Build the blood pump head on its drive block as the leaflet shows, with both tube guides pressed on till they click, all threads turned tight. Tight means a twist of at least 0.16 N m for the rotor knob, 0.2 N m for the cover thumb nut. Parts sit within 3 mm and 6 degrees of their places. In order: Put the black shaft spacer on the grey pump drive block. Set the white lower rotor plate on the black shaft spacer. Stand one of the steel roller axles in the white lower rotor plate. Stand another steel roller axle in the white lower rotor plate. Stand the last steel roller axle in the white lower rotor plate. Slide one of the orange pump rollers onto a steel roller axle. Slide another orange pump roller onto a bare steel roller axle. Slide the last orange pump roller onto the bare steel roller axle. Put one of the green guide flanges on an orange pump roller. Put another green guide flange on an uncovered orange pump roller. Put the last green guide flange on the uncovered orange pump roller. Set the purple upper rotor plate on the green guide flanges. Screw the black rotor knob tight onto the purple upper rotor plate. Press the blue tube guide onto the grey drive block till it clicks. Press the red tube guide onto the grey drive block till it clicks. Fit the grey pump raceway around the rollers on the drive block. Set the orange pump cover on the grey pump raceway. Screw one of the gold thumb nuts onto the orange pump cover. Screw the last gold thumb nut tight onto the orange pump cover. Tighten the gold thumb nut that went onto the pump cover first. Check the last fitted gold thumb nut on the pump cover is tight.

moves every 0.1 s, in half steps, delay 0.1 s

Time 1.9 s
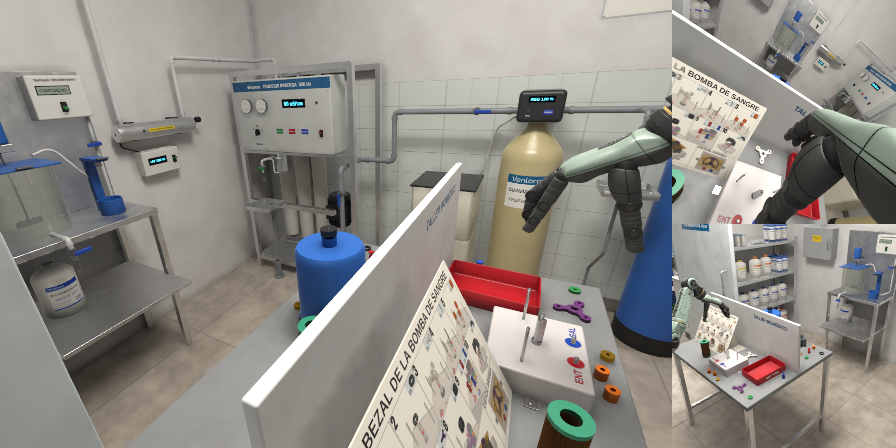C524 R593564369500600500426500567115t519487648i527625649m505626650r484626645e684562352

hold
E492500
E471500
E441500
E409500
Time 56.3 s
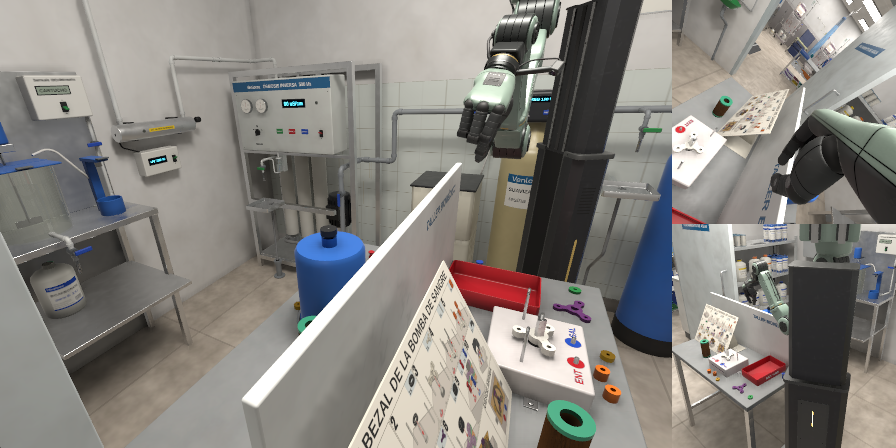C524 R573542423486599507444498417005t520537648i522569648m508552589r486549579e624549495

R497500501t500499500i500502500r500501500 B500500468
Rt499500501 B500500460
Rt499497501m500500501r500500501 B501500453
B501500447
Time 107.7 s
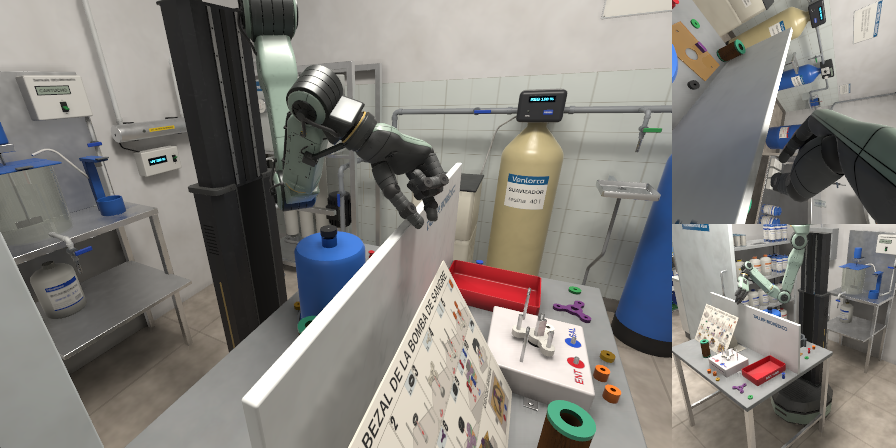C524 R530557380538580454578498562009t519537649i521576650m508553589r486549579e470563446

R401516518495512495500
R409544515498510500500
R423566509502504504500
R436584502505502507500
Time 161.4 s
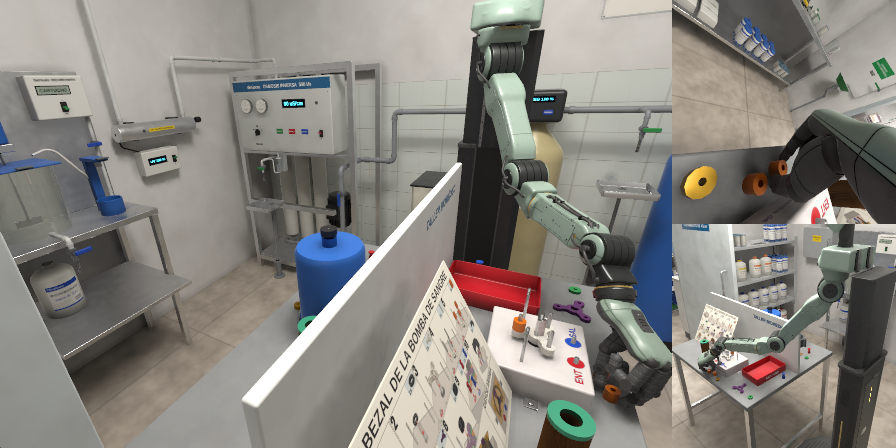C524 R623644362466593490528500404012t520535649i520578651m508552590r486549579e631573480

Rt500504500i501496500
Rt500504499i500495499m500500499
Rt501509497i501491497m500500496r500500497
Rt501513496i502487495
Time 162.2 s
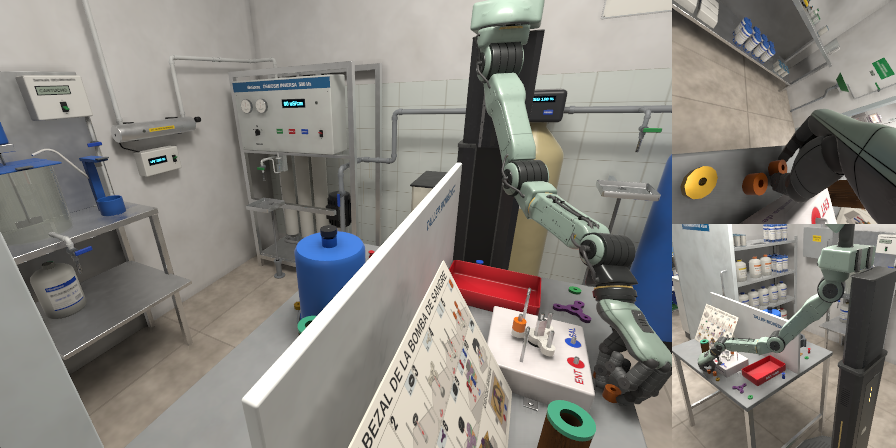C524 R623644362466593490528500404008t520537648i521574650m508553584r487549575e631573480

R498496500t501513497m500500496r500501497
R498484500
R498472498500502500500m500500497r500501497
R494462497503504494500m500500497r500501497
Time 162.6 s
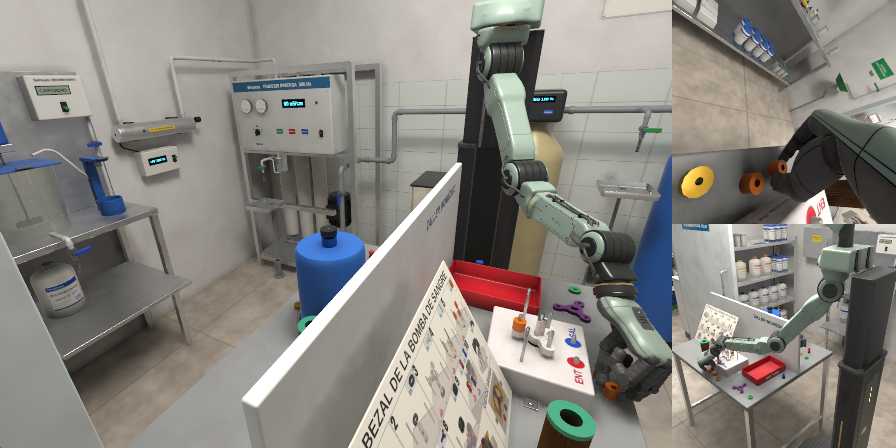C524 R623641362466593490528500404008t520537649i521574650m508553579r486550571e631574480

R485454494506504485500
R474456489512508480500m500501498r500501498
R468460486517512478500
R464464488520518479500
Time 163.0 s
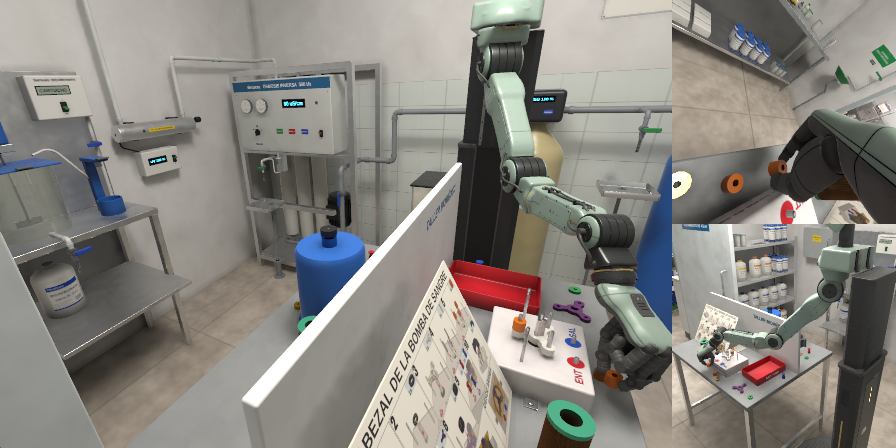C524 R619632360476597498523504403008t520537649i521574650m508554576r486551568e628570477

R465468492519524488500
R466472500516528498500
R470474506515530506500
R475474509509532509500
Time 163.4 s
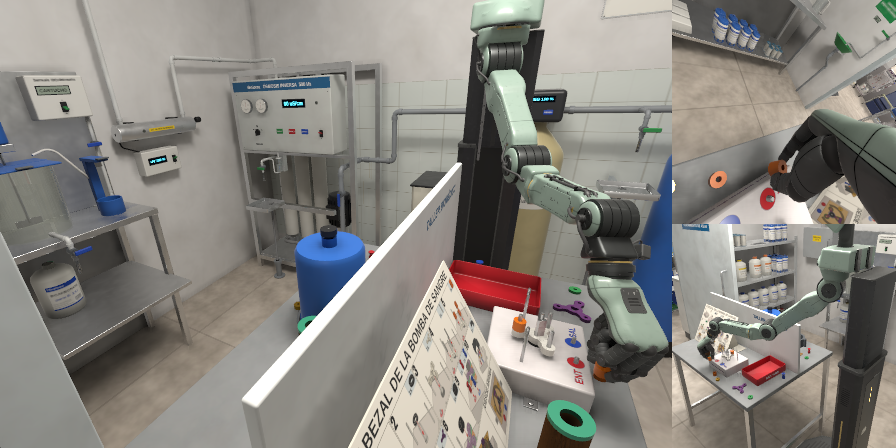C524 R612626360485598515504515401009t520537649i521574650m508554576r486551568e623560467

R477474513503532512500
R480476517500532514500
R482474518498532514500
R483474522498532514500
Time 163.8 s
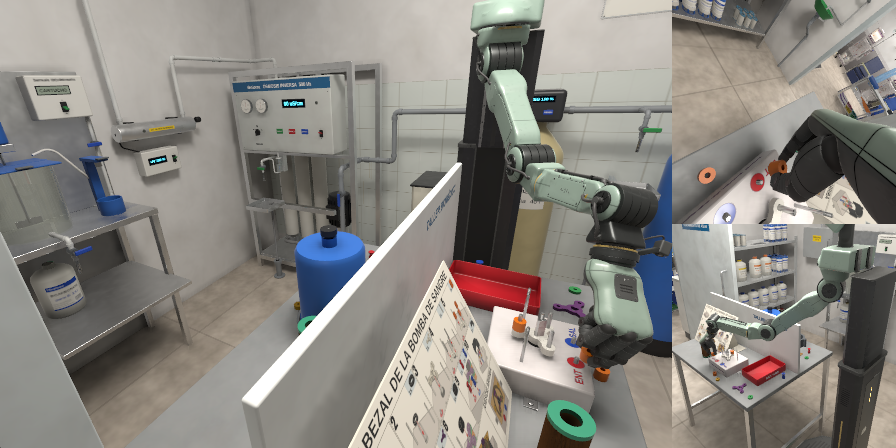C524 R607620363481596521478517404009t520537649i521574650m508554576r486551568e625560467

R483474524498530514500
R481474525496530513500
R481474525496532513500
R481474523496532513500
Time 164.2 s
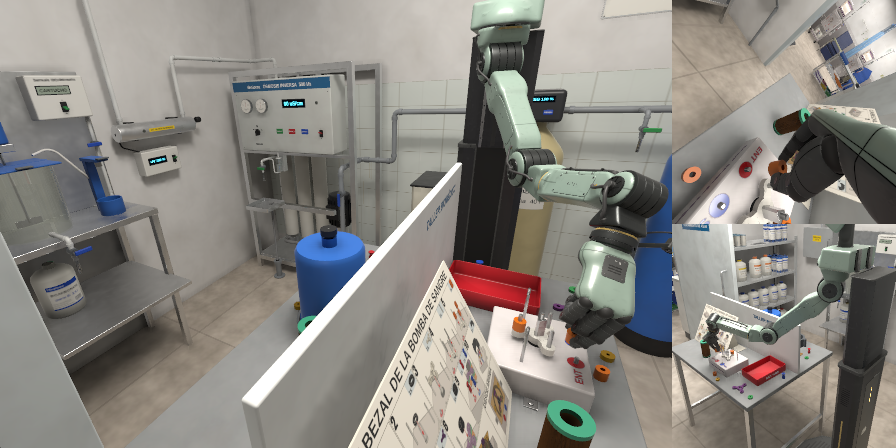C524 R602614369478595523454510412009t520537649i521574650m508554576r486551568e628563470

R483474522496532513500
R484480520498528512500
R488488518497522510500
R491508511497516506500
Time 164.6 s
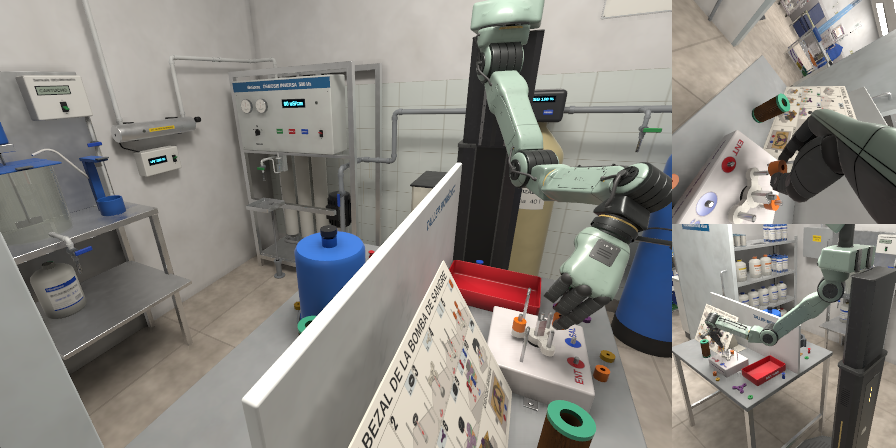C524 R598609374475594525435502424009t520537649i521574650m508554576r486551568e630564470

R495524507499508504500
R498520502
hold
hold
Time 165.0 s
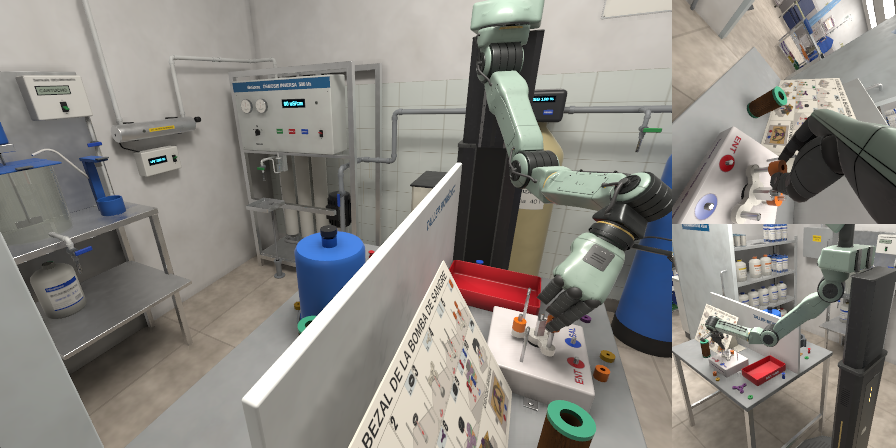C524 R597612375474593525430500428009t520537649i521574650m508554576r486551568e631565471

hold
R502502500498500500500
R502506500
R500508500498500502500
R500508500
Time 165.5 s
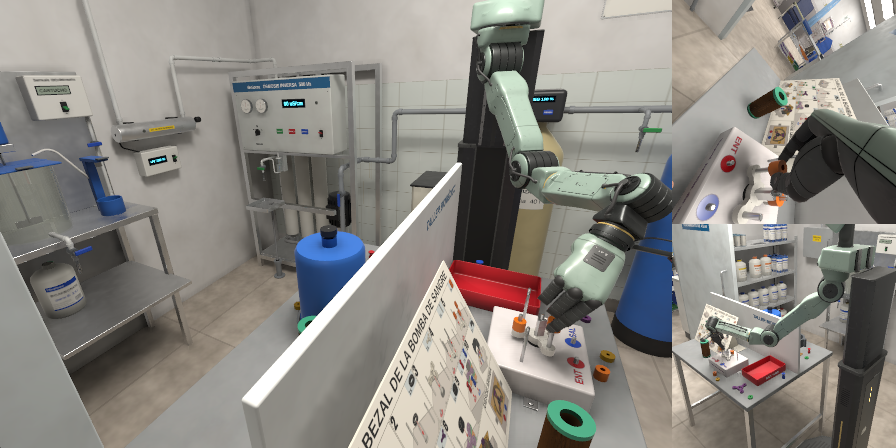C524 R597613375474593524430499428009t520537649i521574650m508554576r486551568e631565471

R500510500
R500512500
R500514500
R500518500
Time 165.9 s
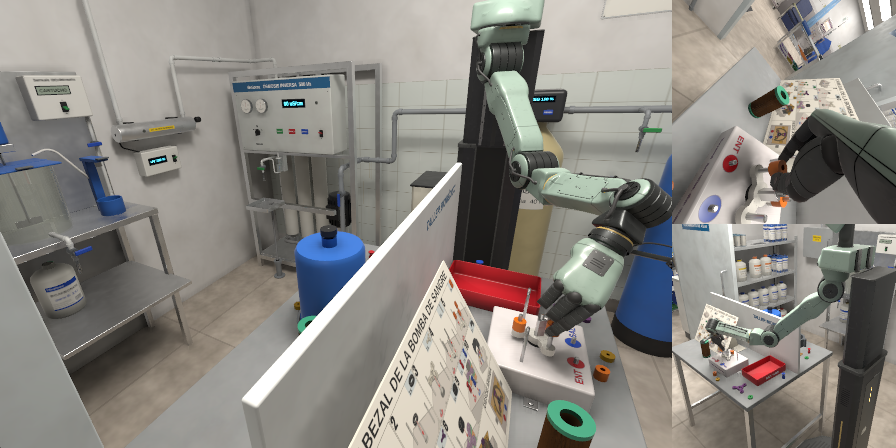C524 R597615375473593524431498428009t520537649i521574650m508554576r486551568e631566472

R500524500
R500526502
R500522500
R500518500
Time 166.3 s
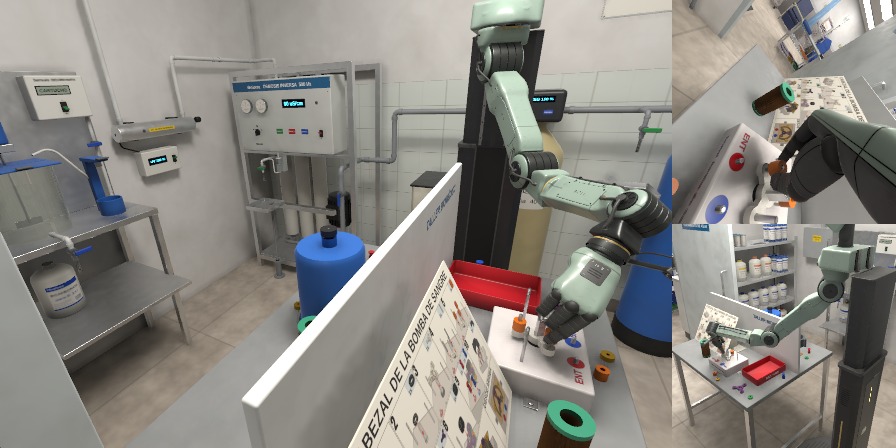C524 R597620375473593524430498428009t520537649i521574650m508554576r486551568e631566472

R500510500
R500506500
R500502500
hold
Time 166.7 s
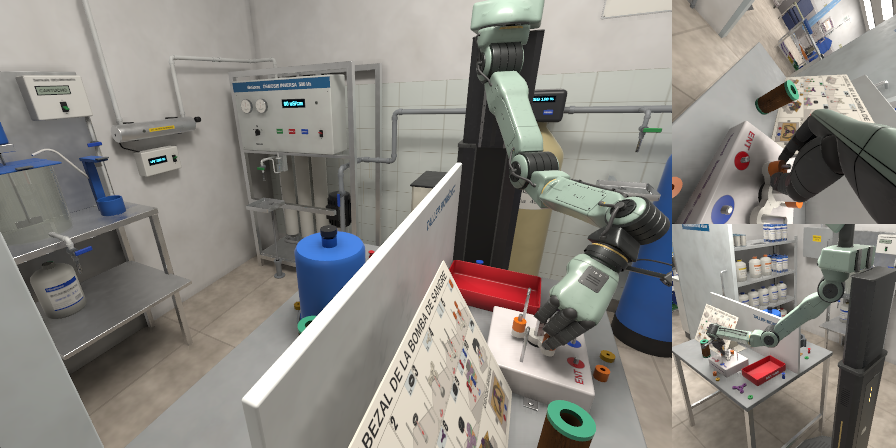C524 R597623375473593524431498428009t520537649i521574650m508554576r486551568e631566472

R500500500
hold
Rt501510497i501490497
Rt500503499i500497499
Rt500499500i500501500
hold
Rt500499500
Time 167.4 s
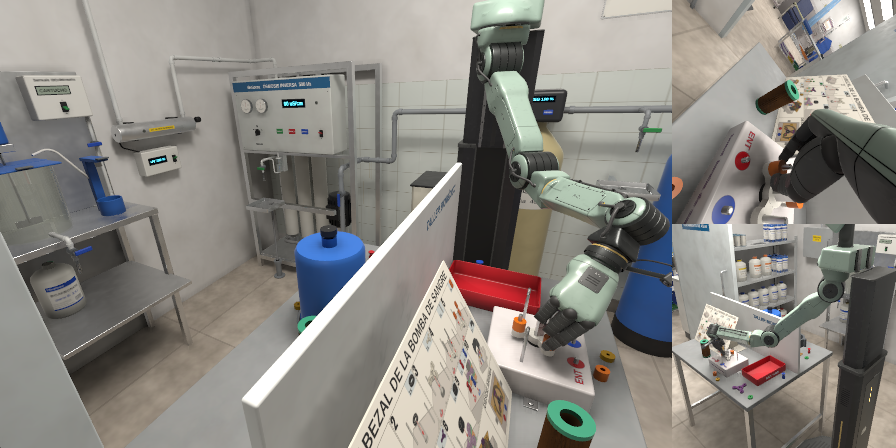C524 R598623375473593524431498428011t520535649i521576651m508554576r486551568e631566472

Rt500499500i500501500
Rt500497500i499503500
Rt500493500i499508499m500499503r500499503
Rt500495500i499506499m500500505r500499506
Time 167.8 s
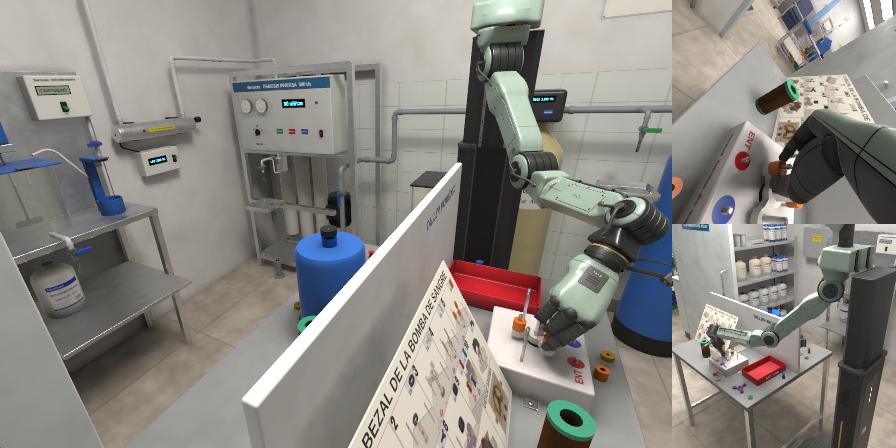C524 R598623375473593524431498428014t519533649i520578651m508554576r486551568e631566472

Rt500498500m500499509r500499506
Rt500501500r500499507
Ri500499500m500501505r500499506
Rm500500503r500499505
